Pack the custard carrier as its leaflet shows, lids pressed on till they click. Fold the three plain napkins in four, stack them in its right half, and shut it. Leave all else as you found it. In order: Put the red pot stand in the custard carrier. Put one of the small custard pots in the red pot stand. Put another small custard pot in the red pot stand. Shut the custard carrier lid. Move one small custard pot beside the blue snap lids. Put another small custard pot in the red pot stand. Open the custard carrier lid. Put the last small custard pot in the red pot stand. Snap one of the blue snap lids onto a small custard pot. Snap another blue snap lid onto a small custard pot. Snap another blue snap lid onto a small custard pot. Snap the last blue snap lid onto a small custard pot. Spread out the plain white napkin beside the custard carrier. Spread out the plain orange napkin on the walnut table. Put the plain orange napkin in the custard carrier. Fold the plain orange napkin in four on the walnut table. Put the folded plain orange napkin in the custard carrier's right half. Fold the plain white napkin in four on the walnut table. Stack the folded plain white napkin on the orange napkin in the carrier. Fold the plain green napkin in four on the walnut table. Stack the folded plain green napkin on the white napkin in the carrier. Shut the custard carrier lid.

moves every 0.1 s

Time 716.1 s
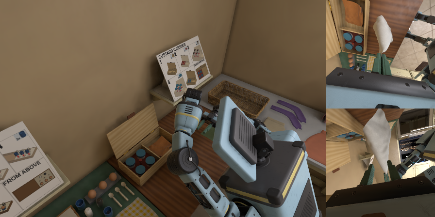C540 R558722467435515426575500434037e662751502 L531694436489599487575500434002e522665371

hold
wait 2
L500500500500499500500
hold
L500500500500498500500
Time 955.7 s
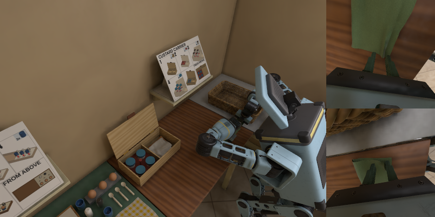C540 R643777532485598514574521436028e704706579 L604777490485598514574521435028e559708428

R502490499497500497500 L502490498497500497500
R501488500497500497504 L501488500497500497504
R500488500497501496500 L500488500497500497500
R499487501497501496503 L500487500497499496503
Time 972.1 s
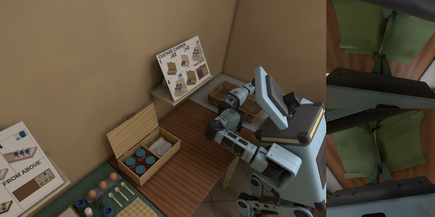C540 R611781525505600494430500428009e673707565 L630782508500600499570500571002e574710457

hold
R500501500 L499500501
hold
R500499500 L500498501
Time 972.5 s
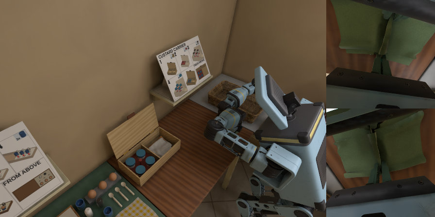C540 R611781525505600494430500428009e673707565 L629782508501600499570500571002e574710457

R500497500 L500496500
R500494500 L500493500
R500491500 L500491500
R500489500 L500489500
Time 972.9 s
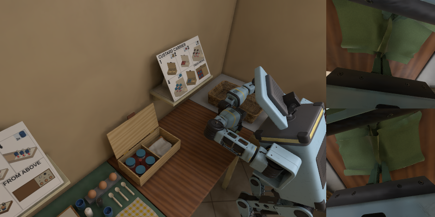C540 R611779525506600494430500428008e673706565 L629779508501600499570500571002e574709456

R500487500 L500488500
R500486500 L500486500
R500485500 L500485500
R500485500 L500486500
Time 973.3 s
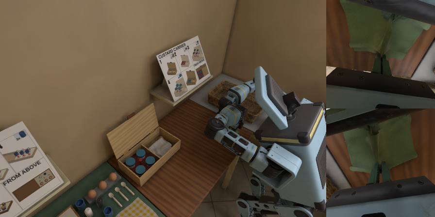C540 R611772525506600494430500428008e674703565 L629773508501600499570500571002e574706456

R500487500 L500487500
R500489500 L501488500e500490499
R500491500 L500490500
R500493500 L500494500
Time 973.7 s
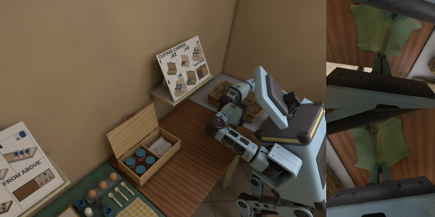C540 R611768525506600494430500428008e675700565 L629768508501600499570500571002e574702455

R500496501 L500497500
hold
hold
hold
R500499500 L500499500
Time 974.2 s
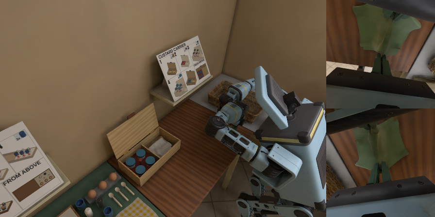C540 R611766525506600494430500428008e675699565 L629767508501600499570500571002e574702455

R499497500 L500497500500501500500
R499495500500501500500 L499494500
R500493500 L498492499501501501500
R500490500500501500500 L498489499
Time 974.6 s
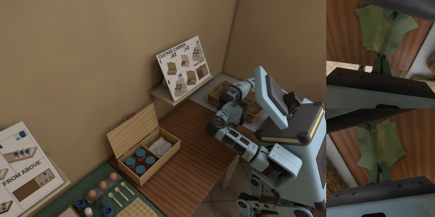C540 R610763525506600494430500429008e675698565 L629764508500600500571500570002e574700454

R499488500500502500500 L498488499
R499487500501502500500 L497487500501501501500
R499487500501503500500 L497487500501503501500
R499487501500505500500 L496487499501505501500
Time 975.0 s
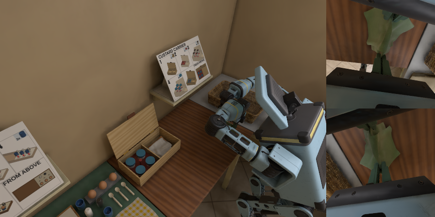C540 R610758525505600495427500431008e676695565 L628759508499600501573500568002e574697453

R499488502500507500500 L494488498501506501500
R499489502501509500500 L492489498501508500500
R499490502501510500500 L491490498500511500500
R499491503500512500500 L491491497500512501500
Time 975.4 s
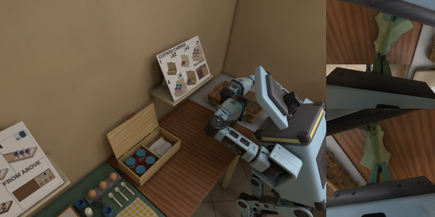C540 R610753526504600495419500441009e676693564 L625754507498600502581500558002e572696450

R499492504500513500500 L491491498501512501500
R499492503501513500500e502490498 L490491498501513501500e495495490
R499492502501513500500 L489491497501514501500
R499492502500514501500 L489493498501514501500
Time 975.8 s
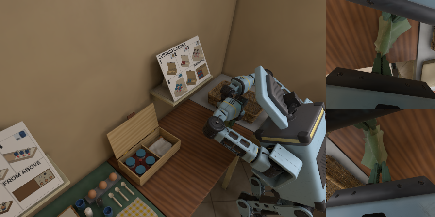C540 R609749527503600495408500461009e678689564 L620750506498600505592500538002e570694446

R498493502500515501500 L487494499501514501500
R498494502501515501500 L487494500501515501500
R498495501501515501500 L486495500501515501500
R498495501501515501500 L486495500501515501500
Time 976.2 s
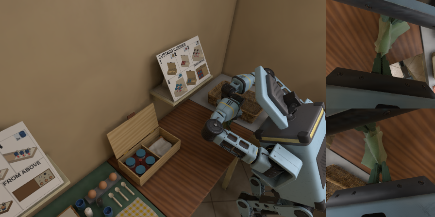C540 R608747528500600495401499484009e679687564 L614747505498600507599501516002e567695442

R498496502501515501500 L486495500500515501500
R498496502501515501500 L485496500500515501500
R498496501500516501500 L485496501501516501500
R498496500500516501500 L485496501501516502500e496498491
